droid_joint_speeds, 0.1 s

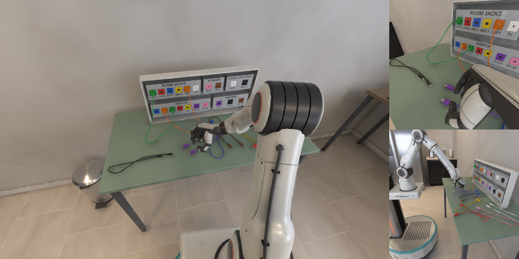R joints 13 27 113 53 57 -96, 587 86 44, -23 45 -86, 89 46 0, 12, tips 24 43 154, 25 90 156, 9 62 105, -14 57 94, -30 56 85. Torso joints 461. Base. Camera 23 148 731, 71 -7 -70, -10 -100 0

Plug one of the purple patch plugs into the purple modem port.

[-0.13, 0.10, 0.12, 0.34, -0.21, -0.14, 0.91, 0.000, 0.000, 0.000, 0.000, 0.000, 0.000, 0.000, 0.000, 0.000, 0.000, 0.000, 0.000, 0.000, 0.000, 0.000, 0.000, 0.000, 0.000, 0.00]
